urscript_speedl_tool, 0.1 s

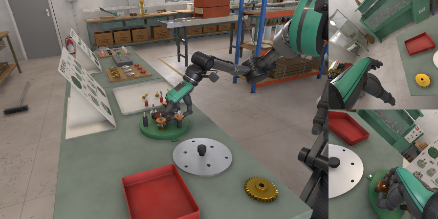R 28 414 726, 0 100 0, -93 0 -38, 20, tips 17 23 107, 17 71 107, 6 46 62, -10 42 56, -22 42 51. L 279 205 339, 0 100 0, 77 0 63, 96, tips 15 12 123, 21 -106 124, 4 -106 125, -13 -107 122, -28 -104 102. Camera 468, -3 46 89, 100 6 0

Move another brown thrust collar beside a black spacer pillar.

speedl(in_tool([0.000, 0.000, 0.000, 0.00, 0.00, 0.00]), a=5) # right
rq_move(203) # right
set_thumb([0.000, -0.030, 0.010]) # right
set_index([0.000, 0.030, 0.010]) # right
set_middle([0.000, 0.000, 0.000]) # right
set_ring([0.001, -0.010, 0.003]) # right
set_little([0.000, 0.000, 0.000]) # right
speedl(in_tool([0.000, 0.000, 0.000, 0.00, 0.00, 0.00]), a=5) # left
rq_move(0) # left
set_thumb([0.000, 0.000, 0.000]) # left
set_index([0.000, 0.000, 0.000]) # left
set_middle([0.000, 0.000, 0.000]) # left
set_ring([0.000, 0.000, 0.000]) # left
set_little([0.000, 0.000, 0.000]) # left
